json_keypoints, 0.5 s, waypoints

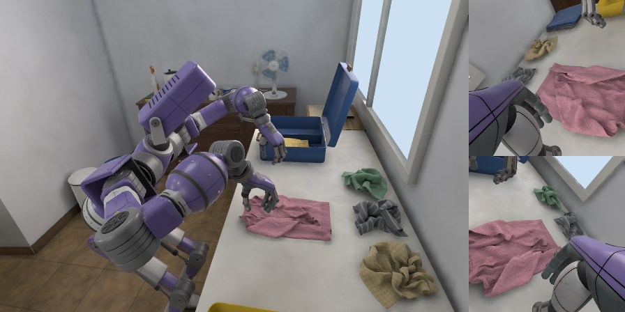R 477 -130 160, -10 -6 -99, 84 53 -12, 36, tips 15 22 124, 21 72 125, 4 73 125, -13 73 122. L 484 152 160, -10 6 -99, -84 53 12, 36, tips 15 -21 124, 21 -72 125, 4 -72 125, -12 -73 121. Base. Camera 589 -750 690, -23 84 -49, 97 22 -7
{"right": {"points": [489.2, -122.9, 278.8, 453.2, -145.1, 163.1, 500.3, -115.6, 156.3], "thumb": [14.9, 21.5, 124.3], "index": [20.9, 72.3, 125.4], "middle": [3.7, 72.7, 125.4], "ring": [-12.6, 72.6, 121.9]}, "left": {"points": [495.5, 144.1, 279.4, 460.4, 166.6, 163.5, 507.3, 136.7, 157.0], "thumb": [15.0, -21.4, 124.1], "index": [21.2, -72.4, 125.2], "middle": [3.8, -72.5, 124.8], "ring": [-12.2, -72.8, 121.5]}, "base": [0.0, 0.0, 0.000]}

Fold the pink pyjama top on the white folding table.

{"right": {"points": [632.7, -109.6, 238.5, 601.4, -118.8, 119.6, 655.1, -102.9, 117.5], "thumb": [14.5, 21.3, 124.3], "index": [20.9, 72.4, 125.4], "middle": [3.8, 72.7, 125.4], "ring": [-12.6, 72.7, 121.8]}, "left": {"points": [475.1, 29.4, 250.2, 444.6, 41.3, 131.3, 497.5, 20.9, 129.2], "thumb": [15.2, -20.8, 124.1], "index": [21.2, -72.7, 125.2], "middle": [3.9, -72.5, 124.8], "ring": [-12.1, -72.8, 121.4]}}
